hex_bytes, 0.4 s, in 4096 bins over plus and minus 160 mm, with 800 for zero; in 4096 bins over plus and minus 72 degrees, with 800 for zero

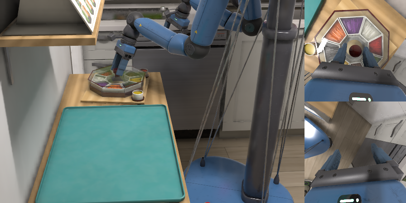R 97 563 1842, -32 93 16, -66 -34 66, 94. L -148 613 1538, -36 92 -18, -45 0 89, 50. Base. Camera 1479, 0 44 90, 100 0 0

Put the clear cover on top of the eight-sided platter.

80080080080080080000091576249F80080080041F800800800
